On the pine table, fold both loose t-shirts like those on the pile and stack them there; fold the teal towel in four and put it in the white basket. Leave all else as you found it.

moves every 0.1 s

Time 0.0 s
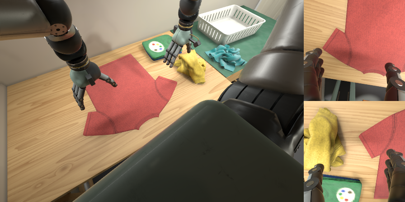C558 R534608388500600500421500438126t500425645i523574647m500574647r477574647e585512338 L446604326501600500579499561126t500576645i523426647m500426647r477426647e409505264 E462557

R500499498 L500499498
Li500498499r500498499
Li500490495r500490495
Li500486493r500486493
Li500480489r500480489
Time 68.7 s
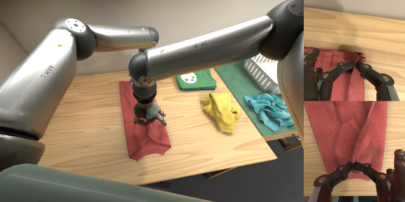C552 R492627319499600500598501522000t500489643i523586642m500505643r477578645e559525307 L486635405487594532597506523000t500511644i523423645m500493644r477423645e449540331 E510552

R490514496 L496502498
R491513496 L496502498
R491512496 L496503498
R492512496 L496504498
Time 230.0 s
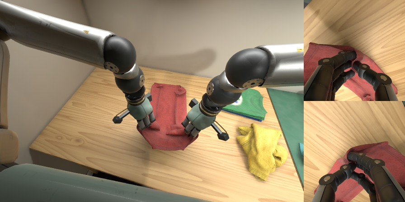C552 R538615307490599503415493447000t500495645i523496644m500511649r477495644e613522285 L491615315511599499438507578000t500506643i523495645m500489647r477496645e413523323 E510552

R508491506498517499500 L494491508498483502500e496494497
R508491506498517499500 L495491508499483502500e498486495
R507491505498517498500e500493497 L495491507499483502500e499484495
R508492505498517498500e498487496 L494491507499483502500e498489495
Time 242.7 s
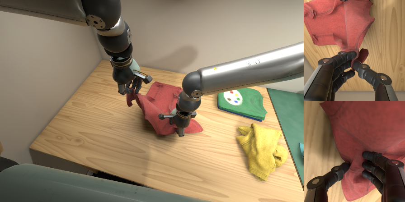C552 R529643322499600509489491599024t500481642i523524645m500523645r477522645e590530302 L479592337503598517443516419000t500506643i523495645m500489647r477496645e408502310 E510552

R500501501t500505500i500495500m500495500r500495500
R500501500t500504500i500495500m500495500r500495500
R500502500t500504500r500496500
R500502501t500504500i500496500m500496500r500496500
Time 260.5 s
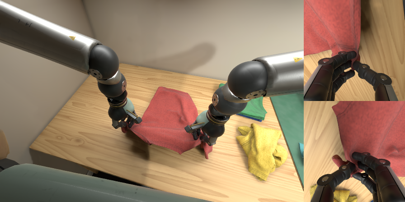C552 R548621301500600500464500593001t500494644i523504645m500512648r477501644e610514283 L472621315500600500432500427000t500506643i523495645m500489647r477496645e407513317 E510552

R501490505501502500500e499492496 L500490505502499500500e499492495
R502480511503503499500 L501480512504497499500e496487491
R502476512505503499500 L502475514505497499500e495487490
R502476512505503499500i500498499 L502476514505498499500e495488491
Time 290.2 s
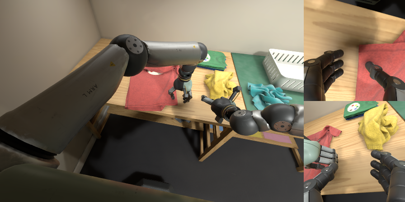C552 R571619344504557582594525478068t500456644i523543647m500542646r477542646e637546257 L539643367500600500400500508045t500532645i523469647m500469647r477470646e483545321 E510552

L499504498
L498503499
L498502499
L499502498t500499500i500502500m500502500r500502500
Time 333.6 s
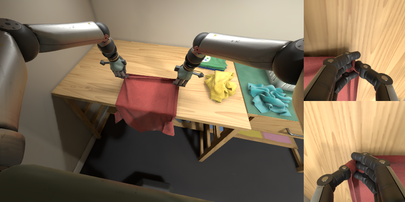C552 R539634392484595527482524405000t500495643i523503644m500510647r477504644e581540308 L457634407518596522518475595000t500508644i523503644m500491649r477502644e414539327 E510552

B519500500
L501501501499500500500 B526500500
B532500500
B536500500
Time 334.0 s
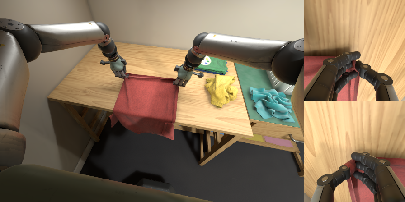C552 R539635392484595527482524405000t500495643i523503644m500510647r477504644e581541307 L457634408518596521518476595000t500508644i523503644m500491649r477502644e415539327 E510552

B541500499
L500498498 B544500499
B547500500
B550500500
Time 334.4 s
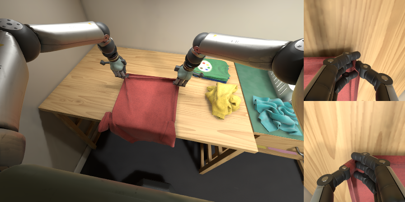C552 R539635392484595527482524405000t500495643i523503644m500510647r477504644e581541307 L457634407518596521518476595000t500508644i523503644m500491649r477502644e414539327 E510552

B551500500
B551500500
B549500500
B548500500
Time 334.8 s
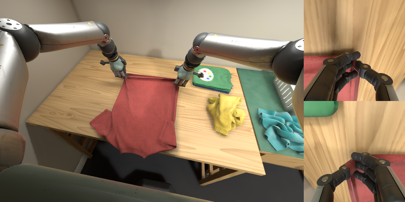C553 R539635391484595527482524405000t500495643i523503644m500510647r477504644e581540309 L457635407518596521518476595000t500508644i523503644m500491649r477502644e414539329 E510552

B545500500
B543500500
B539500500
B533500500
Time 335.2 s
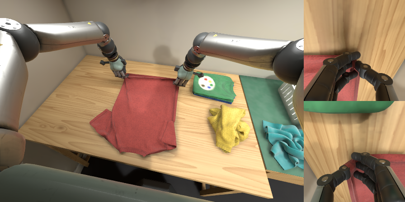C553 R539635391484595527482524405000t500495643i523503644m500510647r477504644e581540306 L457635407518596521518476595000t500508644i523503644m500491649r477502644e414539326 E510552

B528500500
B522500500
B515500500
B508500500
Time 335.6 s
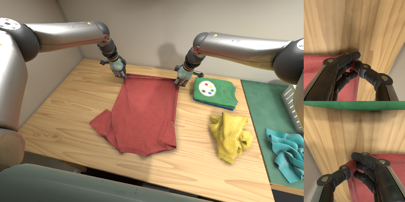C553 R539635391484595527482524405000t500495643i523503644m500510647r477504644e581540306 L457634407518596521518476595000t500508644i523503644m500491649r477502644e414539326 E510552

hold
hold
hold
hold
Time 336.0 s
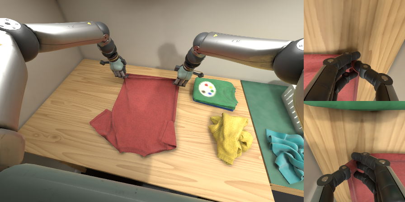C552 R539634392484595527482525405000t500495643i523503644m500510647r477504644e581540307 L457634407518596521518476595000t500508644i523503644m500491649r477502644e414539327 E510552

hold
hold
hold
hold
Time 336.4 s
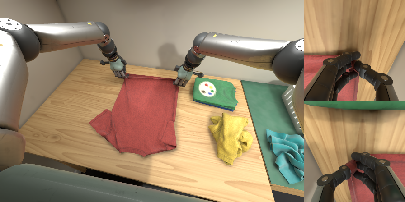C553 R539635391484595527483524405000t500495643i523503644m500510647r477504644e581540307 L457634407518596521518476595000t500508644i523503644m500491649r477502644e414539327 E510552

hold
hold
R501503501500501498500 L501503501501500501500
R500507503500501496500 L502507502501500502500
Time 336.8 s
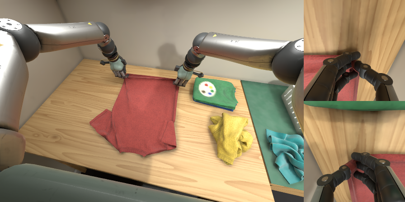C553 R539635392485595527482524405000t500495643i523503644m500510647r477504644e580541307 L457634407518596521518476595000t500508644i523503644m500491649r477502644e414539327 E510552

R500509504500501495500 L502509503501499502500
R501509504500502495500 L502509504501499502500
R500509504500502495500 L502509503501499502500
R500508504500501495500 L503508503502500502500m500512495
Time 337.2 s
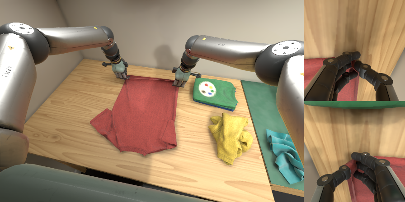C553 R539640394493596527482525405000t500495643i523503644m500510647r477504644e572544309 L458640409514596523517475595000t500508644i523503644m500491649r477502644e418542328 E510552

R501503503502501496500t500503499i500502501m500494498r500502501 L502504503503500501500t500494497i500496501m500508496r500497501
R501499502504501498500t500497501i500505502m500498499r500504502 L501500502504500500500t500498499i500493502m500505497r500493502
Rt500490502i500510503m500503500r500510502 L501497500t500504501i500487503m500498498r500487503
R501497499t500493502i500506502m500500499r500505501 L501496499t500502501i500492502m500501498r500492502
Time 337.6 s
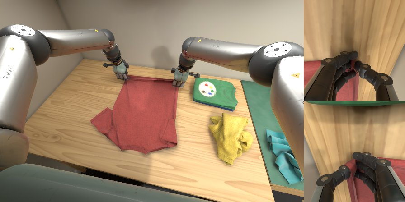C553 R539641396497595530482529406000t500494643i523506645m500510647r477506646e570544309 L458641411514595527518471594000t500508644i523499645m500491648r477499645e418543328 E510552

Rt500490502i500507501m500504500r500506501 L501496499t500505501i500492501m500498498r500492501
R501497499t500488501i500507500m500506500r500507500 Lt500508501i500492500m500494499r500492501
Rt500485501i500509500m500509500r500509500 Lt500510500i500490500m500489499r500489500
R501498499t500487500r500507500 L501498499t500509500i500490500m500490500r500490500
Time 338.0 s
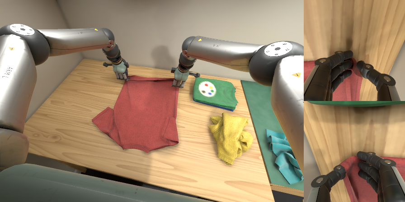C553 R539640396497595530482529406017t500481645i523516646m500516646r477516646e570544309 L458640411514595527518471594012t500516645i523487647m500486646r477487647e418543328 E510552

R502499503502500500500t500490500 L501498503502500500500m500494501
R503499507504500499500t500498500 L502498508504500500500
R503499511506500499500i500499500m500499500 L503499511506500499500
R503499513507499499500t500507498i500497499m500497499r500497499 L503499512507500499500
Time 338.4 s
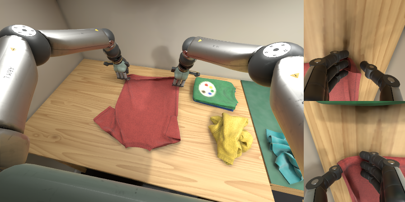C553 R540640400498594535482534408028t500474645i523520646m500520646r477520646e570545310 L459640415515594532518466592024t500521645i523480647m500480647r477480646e418543328 E510552

R504498513507500499500t500511497i500495499m500495499r500495499 L502498513507500499500
R503496513507500499500t500512496i500494498m500494498r500494498 L503496514507500499500
R503493512506500499500r500495499 L503492512506500499500
R503488509505500499500t500504500i500497500m500497500 L503487509505500499500
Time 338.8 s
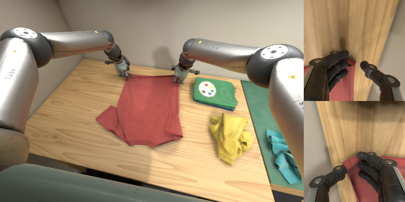C553 R541638406499590543483543411012t500485642i523514645m500514645r477514645e569546310 L460638421516590540517457589024t500522645i523480647m500480647r477480646e418545328 E510552

R502479504504500499500t500499502i500500501m500500501r500499501 L502479505504500499500
R500472499503500500500t500497502r500501501 L501472499503500499500
R499465491m500500501r500500501 L499465490
R499464484t500498501 L498463485
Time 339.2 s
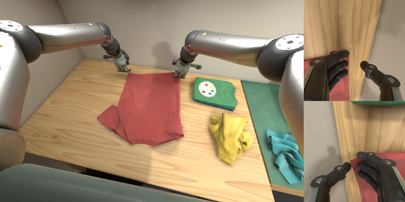C553 R541627406500588547484547413012t500484643i523514646m500514646r477514646e573538308 L460627421517588544516453587024t500522645i523480647m500480647r477480646e413539326 E510552

R499476488t500496502i500505501m500504501r500505501 L499476488
Rt500495502i500506501m500506501r500506501 L500491495
Rm500506500
R501501500
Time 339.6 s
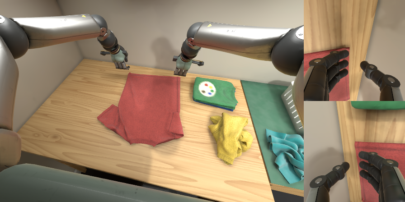C553 R541621404500588547484547413021t500480645i523518647m500519647r477518647e576534307 L460621419517588544516453587024t500522645i523480647m500480647r477480646e410535325 E510552

Rt500498500
R501498497500501500500i500501500m500501500r500501500 L501498497500501501500
R504498496500505501500i500501500r500501500 L505498492500505502500
R506499495500509503500t500499500i500501500m500501500r500502500 L509499487500509502500t500501500i500499500m500499500r500499500
